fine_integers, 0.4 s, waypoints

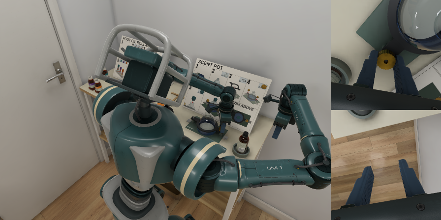R 497 -290 172, 0 0 -100, 99 13 0, 40. L 473 -53 56, 0 -2 -100, 79 62 -1, 26. Base. Camera -297 -415 855, 54 54 -64, 69 -72 -2
49686,-29020,17169,-20748,-23588,47,4010,47331,-5330,5581,13702,28187,-270,2558,0,0,0

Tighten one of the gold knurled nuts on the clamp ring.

49657,-28977,17221,-20755,-23606,63,4010,47217,-5072,5473,24927,19027,-152,1687,6,-1,-1
